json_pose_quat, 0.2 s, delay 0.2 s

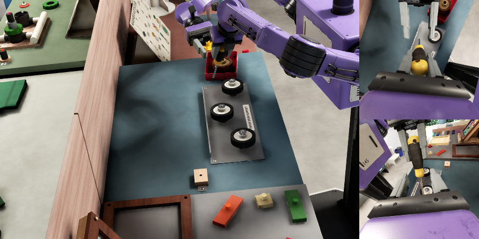R 415 -186 241, -17 95 -27, 98 17 0, 56. L 404 -121 264, 8 -49 -87, -100 -1 -9, 35. Base. Camera 819 1413 1123, -13 -81 -57, -97 23 -10
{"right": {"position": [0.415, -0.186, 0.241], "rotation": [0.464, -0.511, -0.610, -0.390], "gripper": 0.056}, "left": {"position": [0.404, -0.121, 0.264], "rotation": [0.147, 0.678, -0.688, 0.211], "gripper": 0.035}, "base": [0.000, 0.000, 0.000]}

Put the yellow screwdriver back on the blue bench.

{"right": {"position": [0.412, -0.167, 0.236], "rotation": [0.463, -0.512, -0.610, -0.389]}, "left": {"rotation": [0.148, 0.678, -0.688, 0.211], "gripper": 0.025}}
